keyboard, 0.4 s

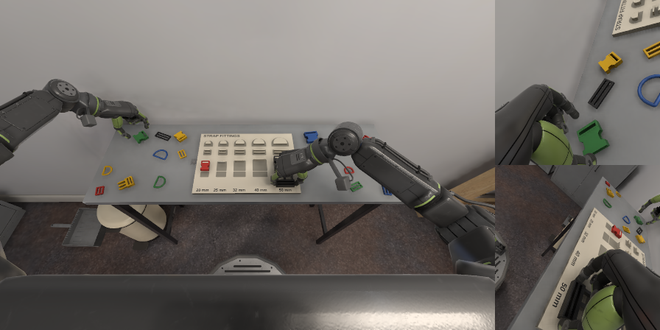R 117 542 282, 0 100 2, -100 0 0, 35, tips 16 13 124, 15 80 125, 6 45 63, -10 43 56, -22 42 51. L -393 531 484, 1 100 0, -74 1 -67, 35, tips 15 -12 124, 15 -81 125, 6 -44 74, -10 -40 66, -21 -39 59. Base. Head 0 57. Camera 569, 0 84 54, 100 0 0

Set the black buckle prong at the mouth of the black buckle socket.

R> w23 x16
